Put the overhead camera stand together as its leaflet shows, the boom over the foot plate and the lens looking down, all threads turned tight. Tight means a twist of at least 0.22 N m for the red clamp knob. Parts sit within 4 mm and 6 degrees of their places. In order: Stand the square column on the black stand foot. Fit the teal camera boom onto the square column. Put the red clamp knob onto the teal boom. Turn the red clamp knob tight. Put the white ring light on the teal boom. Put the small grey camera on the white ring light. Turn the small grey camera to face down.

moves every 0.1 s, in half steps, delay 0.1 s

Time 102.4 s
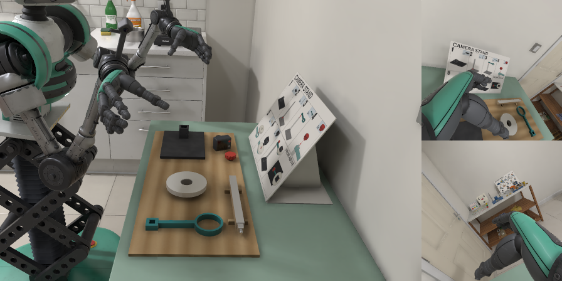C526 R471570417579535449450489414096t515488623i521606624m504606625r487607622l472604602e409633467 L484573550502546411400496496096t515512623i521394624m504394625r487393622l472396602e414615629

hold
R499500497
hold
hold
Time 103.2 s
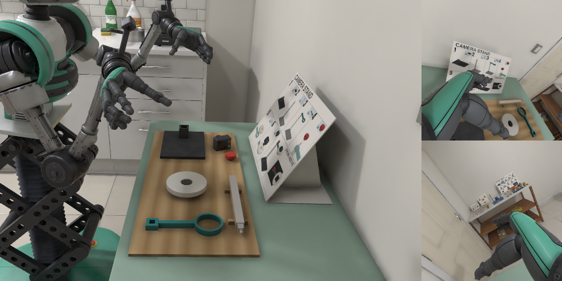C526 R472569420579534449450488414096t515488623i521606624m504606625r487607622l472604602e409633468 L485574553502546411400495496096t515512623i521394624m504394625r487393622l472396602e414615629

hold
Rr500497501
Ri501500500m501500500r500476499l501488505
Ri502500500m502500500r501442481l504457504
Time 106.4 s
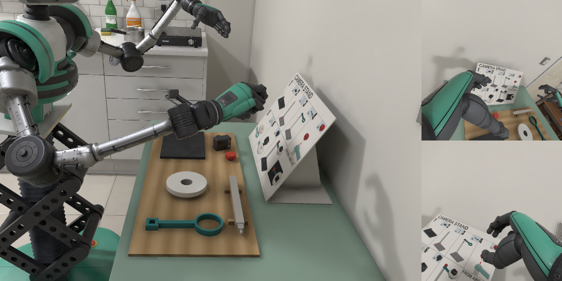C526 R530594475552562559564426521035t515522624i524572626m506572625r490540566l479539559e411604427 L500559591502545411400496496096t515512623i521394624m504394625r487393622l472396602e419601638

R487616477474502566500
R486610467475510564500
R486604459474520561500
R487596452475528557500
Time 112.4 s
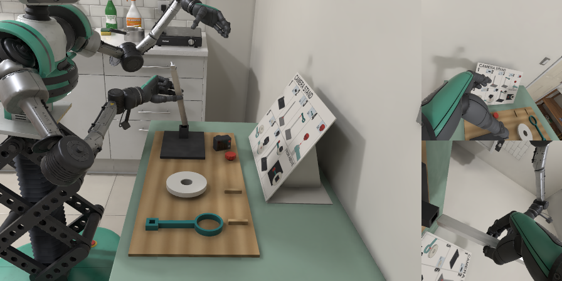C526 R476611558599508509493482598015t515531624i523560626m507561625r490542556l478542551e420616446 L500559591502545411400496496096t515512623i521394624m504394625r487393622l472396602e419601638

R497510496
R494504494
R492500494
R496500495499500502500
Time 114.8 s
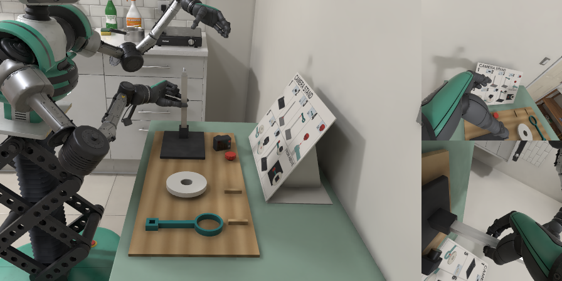C526 R480620563597525506494499600015t515531624i524560626m507561625r490543556l478542551e428612452 L500559591502545411400496496096t515512623i521394624m504394625r487393622l472396602e419601638

R500510500
R500510500499500502500e502496501
R500506500
hold
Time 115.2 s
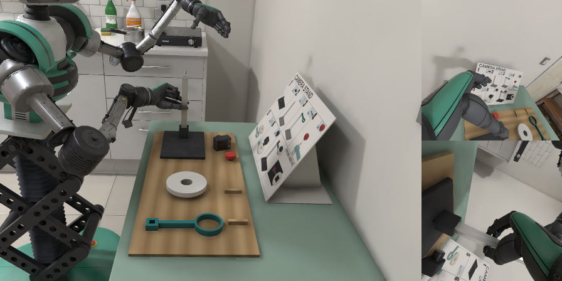C526 R480622563596526506494499600015t515531624i524560626m507561625r490543556l478542551e428612452 L500559591502545411400496496096t515512623i521394624m504394625r487393622l472396602e419601638

hold
R500502500
Rt502516495i498491497
Rt501507499i499496499m500497499
R500500500t500499500i500501500m500501500
hold
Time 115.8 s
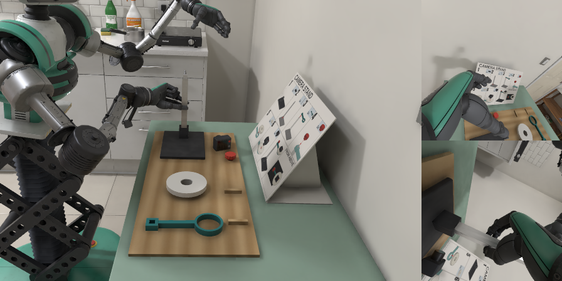C526 R480622563596526506494499600016t515530625i524560626m507561625r490543556l478542551e428612452 L500559591502545411400496496096t515512623i521394624m504394625r487393622l472396602e419601638

Rt500499500i500502500m500502500
Rt500499500i500502500m500502500
Rt500497500i500504500m500504500
Rt501493500i500509500m500508500r500499502l500498503
Rt501495500r500498506l500499503
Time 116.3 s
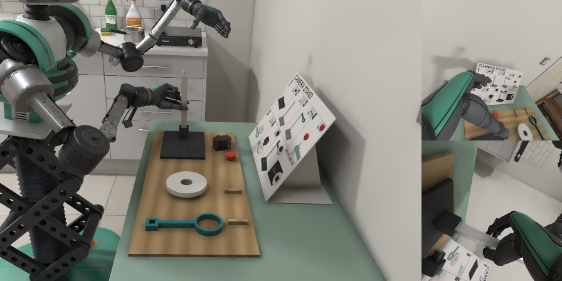C526 R480622563596526506494499600023t514527625i524564626m507565625r490543556l478542551e428612452 L500559591502545411400496496096t515512623i521394624m504394625r487393622l472396602e419601638

Ri500505500r500499504l501498506
Rr500499503l500499503
Rr500500502l501498504
Rl501499503
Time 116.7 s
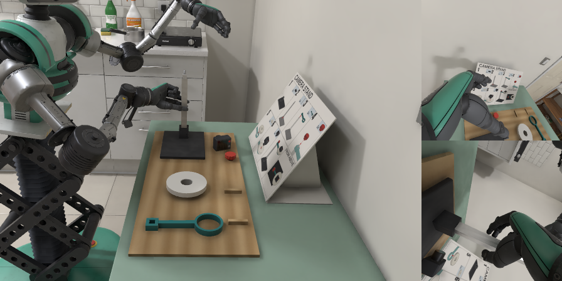C526 R480622563596526506494499600033t515522625i524571626m507571625r490541561l478540556e428612452 L500559591502545411400496496096t515512623i521394624m504394625r487393622l472396602e419601638

Rr500500502
Rr500500502
Rr500500502l500500501
Rr500500502
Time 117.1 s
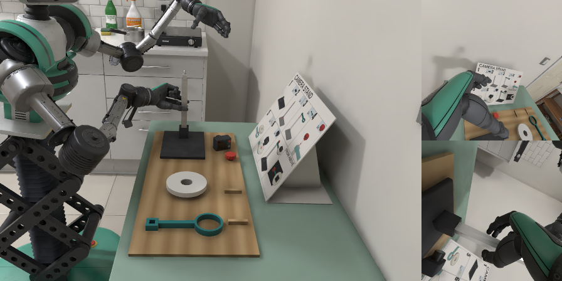C526 R480622563596526506494499600034t515522625i524571626m507571625r490541564l479539559e428612452 L500559591502545411400496496096t515512623i521394624m504394625r487393622l472396602e419601638

hold
hold
Rr500499501
hold
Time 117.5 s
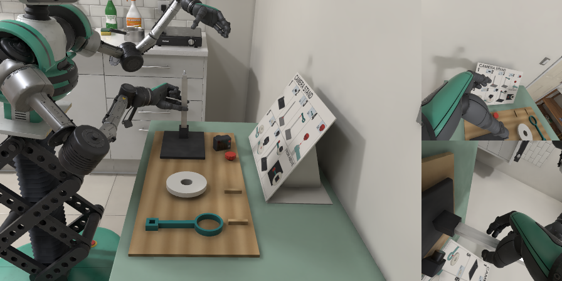C526 R480622563596526506494499600034t515522625i524571626m507571625r490541565l479539559e428612452 L500559591502545411400496496096t515512623i521394624m504394625r487393622l472396602e419601638

hold
R485492499
R462482498t500502500i500498500m500499500
R446472483495502504500t500504499m500498499
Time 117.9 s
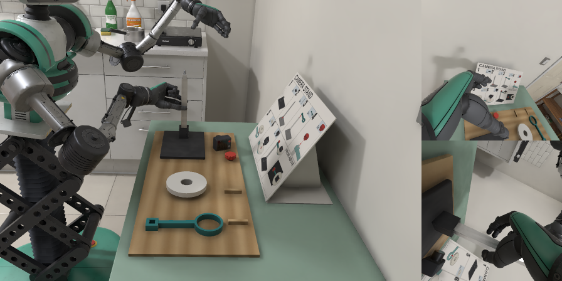C526 R477620563596526506494499600033t515523625i524571626m507571625r490540566l479539559e428612452 L500559591502545411400495496096t515512623i521394624m504394625r487393622l472396602e419601638

R440462459492504511500t500509498i499495499m499495499r500500498l500500499
R461474429483508523500t500503499i500498499m500498499r500501500l500501500
R493500401476510533500t500507499i499496499m500497499r500501498l500501499
R519522388470510539500t500498500i500499500m500500501r500500501l500500501e492432426
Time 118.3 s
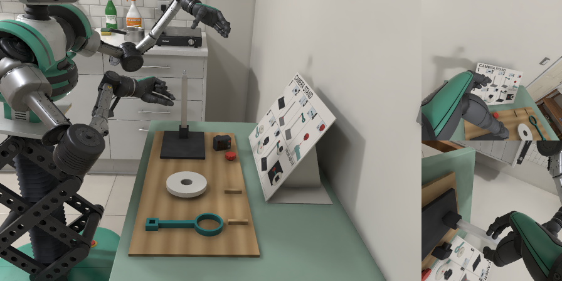C526 R469617549592540498498510600023t515529623i524567625m506567624r490541565l479539559e427606443 L500559591502545411400496496096t515512623i521394624m504394625r487393622l472396602e419601638

R530534384470508539500t500503500i500498500m500498500r500500499l500500499e485428426
R534536384472506540500t500495501i500502501m500501501r500499501l500499501
R534536384475504539500r500500501
R534530384480504537500t500496501
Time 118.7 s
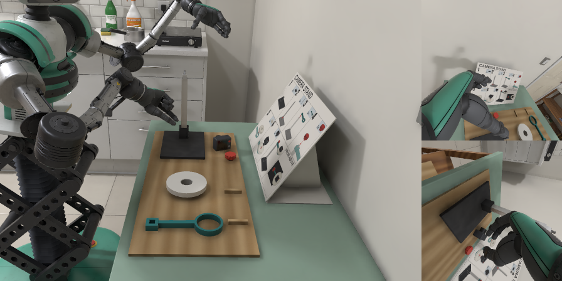C526 R475625524577562484497530595025t515527624i523567625m506567625r490540565l478539559e422592428 L500559591502545411400495496096t515512623i521394624m504394625r487393622l472396602e419601638

R531528381487504538500
R530522380491502538500
R528516379496502537500
R526512378502504535500
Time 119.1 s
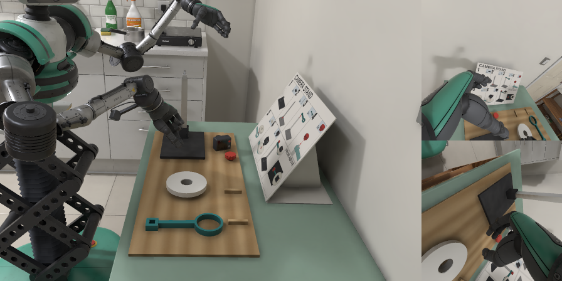C526 R482631498558578477489535593027t515526624i523567626m506567625r490540566l478539560e412583419 L500559591502545411400496496096t515512623i521394624m504394625r487393622l472396602e419601638

R525506375507504533500
R524502374513504532500
R521500375517506527500
R517500373520506522500
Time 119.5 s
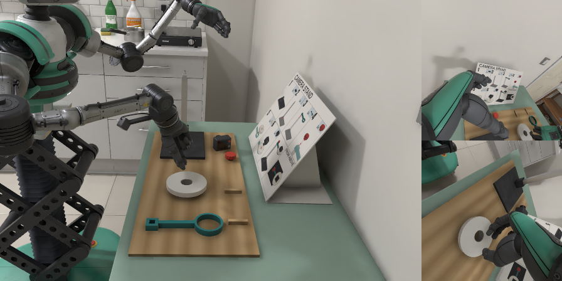C526 R486633472538591482486525596027t515526624i523567626m506567625r490540566l478539560e404579414 L500559591502545411400496496096t515512623i521394624m504394625r487393622l472396602e419601638

R513504373524508519500
R507510379526510516500
R503520393523510512500
R500528419516508508500e498500499
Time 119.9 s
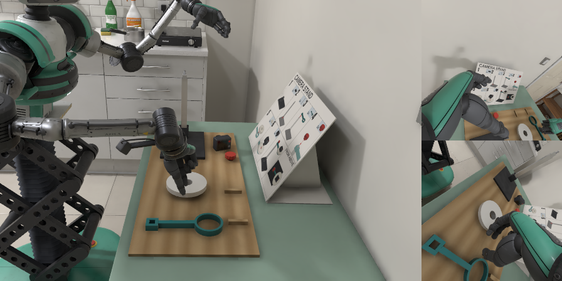C526 R488635447526596497490506599027t515526624i523567626m506567625r490540566l478539560e400578412 L500559591502545411400496496096t515512623i521394624m504394625r487393622l472396602e419601638

R498532444510506507500
R499524468504504505500
hold
hold
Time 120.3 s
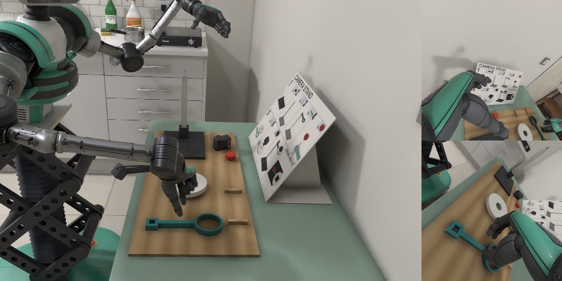C526 R488640439523597501493500600027t515526624i523567626m506567625r490540566l478539560e401578412 L500559591502545411400495496096t515512623i521394624m504394625r487393622l472396602e419601638

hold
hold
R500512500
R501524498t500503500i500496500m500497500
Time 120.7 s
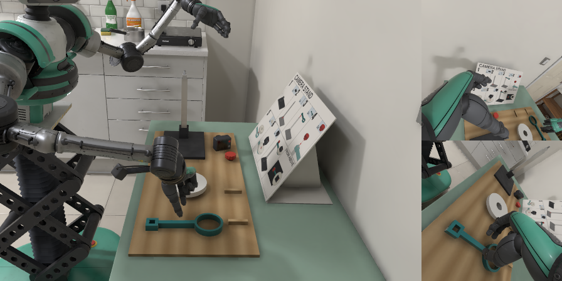C526 R488640439523597501493501600027t515526624i523567626m506567625r490540566l478539560e401578412 L500559591502545411400496496096t515512623i521394624m504394625r487393622l472396602e419601638

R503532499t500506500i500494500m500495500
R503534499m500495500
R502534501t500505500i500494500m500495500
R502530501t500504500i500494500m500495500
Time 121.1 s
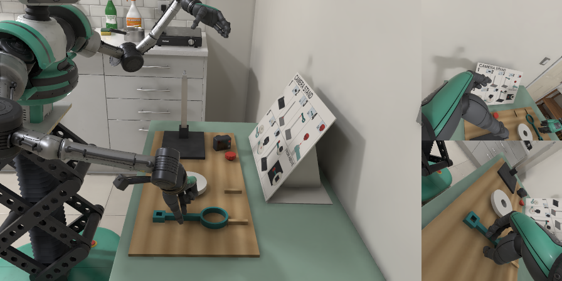C526 R488647439523597501493501600017t515531624i523562626m506563625r490540566l478539560e402580413 L500559591502545411400496496096t515512623i521394624m504394625r487393622l472396602e419601638

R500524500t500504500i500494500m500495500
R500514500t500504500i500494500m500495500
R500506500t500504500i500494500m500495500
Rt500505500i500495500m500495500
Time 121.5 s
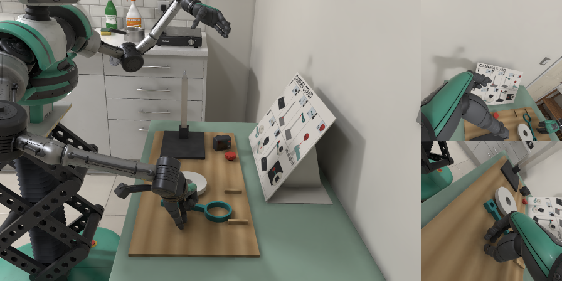C526 R488651439523597501493501600005t515536624i524555626m506556625r490540566l478539560e403582414 L500559591502545411400496496096t515512623i521394624m504394625r487393622l472396602e419601638

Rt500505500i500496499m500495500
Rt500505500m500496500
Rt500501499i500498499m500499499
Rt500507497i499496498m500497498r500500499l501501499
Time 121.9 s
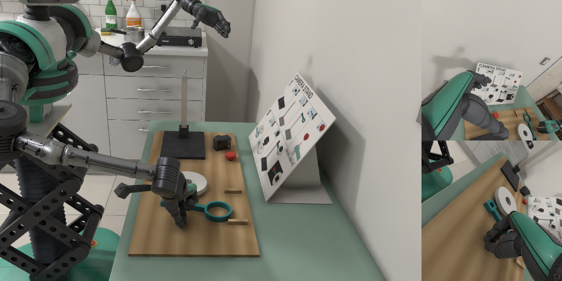C526 R488651439523597501493501600000t515540625i524551626m506551625r490540566l478539560e403582414 L500559591502545411400496496096t515512623i521394624m504394625r487393622l472396602e419601638

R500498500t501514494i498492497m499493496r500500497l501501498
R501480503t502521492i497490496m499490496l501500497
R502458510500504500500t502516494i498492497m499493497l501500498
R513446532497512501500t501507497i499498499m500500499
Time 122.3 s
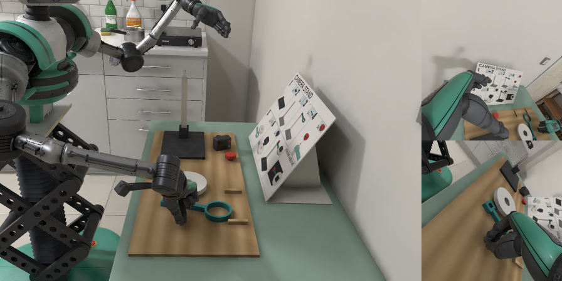C526 R488648439523597500494501600000t515544623i523550625m506549625r490540563l479539557e402581413 L500559591502545411400495496096t515512623i521394624m504394625r487393622l472396602e419601638

R523448555496520503500t500492500i501509500m500511500r500500502l500500501
R532460571499526502500t499483501i502516501m500514501l500500502
R535476571500532500500t499482501i501513500m500514501
R527494555501530498500i500511500m500511501r500500502l500500502
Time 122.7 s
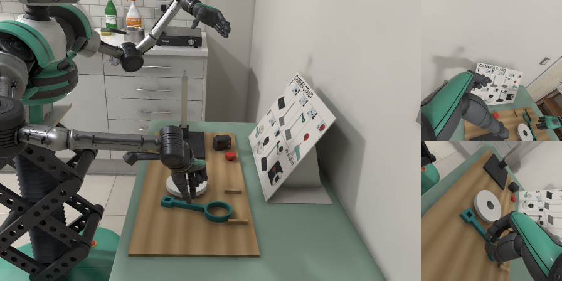C526 R494639452521598495513502599017t515530624i525563626m506562625r490540565l479539559e404580414 L500559591502545411400496496096t515512623i521394624m504394625r487393622l472396602e419601638

R518506534505524496500t500495500m500506500
R508508515i499503500
R502504505501504498500
hold
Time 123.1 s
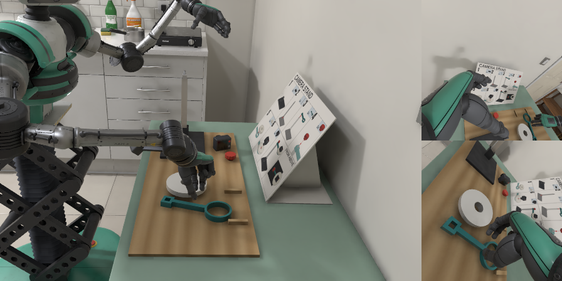C526 R497640457522597494524500597028t515525624i524568625m506568625r490540566l479539560e404581414 L500559591502545411400496496096t515512623i521394624m504394625r487393622l472396602e419601638

hold
R499510497
R499522497t500502500i500497500m500497500e504498502
R501532498t500504500i500495500m500495500
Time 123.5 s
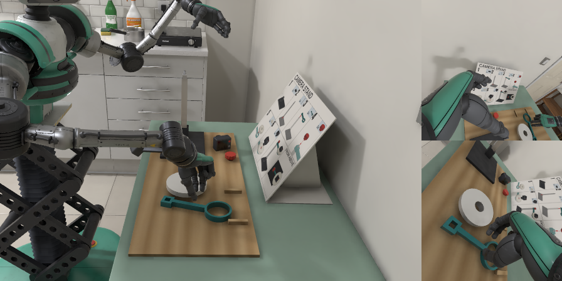C526 R497643457522597494524500597027t515526624i524567625m506568625r490540566l479539560e404581414 L500559591502545411400495496096t515512623i521394624m504394625r487393622l472396602e419601638

R503532499t500504500i500495500
R500534500t500504500i500495500m500495500
R503528499t500503500i500495500m500495500
R503522499t500503500i500495500m500495500
